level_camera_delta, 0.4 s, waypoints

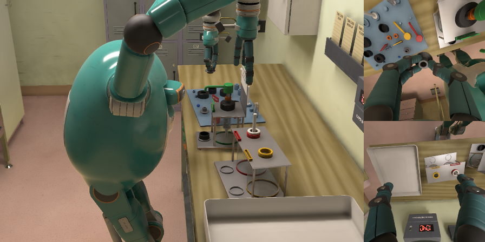R 167 418 1192, 0 100 0, -4 0 100, 126, tips 0 -75 146, 12 74 147, -12 74 147. L 110 605 1768, 1 100 0, -33 1 -94, 10, tips 0 15 145, 12 -13 146, -12 -13 147. Base. Camera 868, 0 43 90, 100 0 0

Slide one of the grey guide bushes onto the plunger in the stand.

R500501500500500500500 L518465360499492501490t500495498i500503499m500505498 B500500500
